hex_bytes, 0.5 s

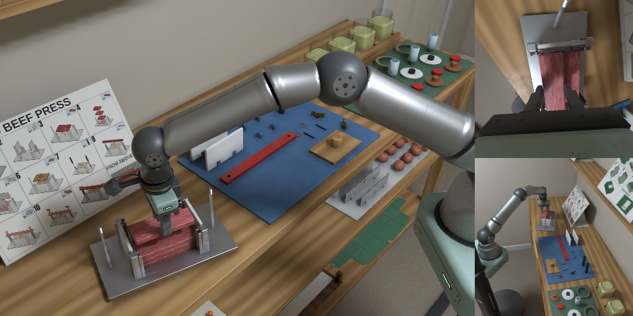R -172 769 726, -4 100 9, -46 -10 88, 43. Base. Camera 892, -1 63 78, 100 1 0

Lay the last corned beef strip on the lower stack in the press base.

7FA7CF9DB7FF8027E29FE800800800
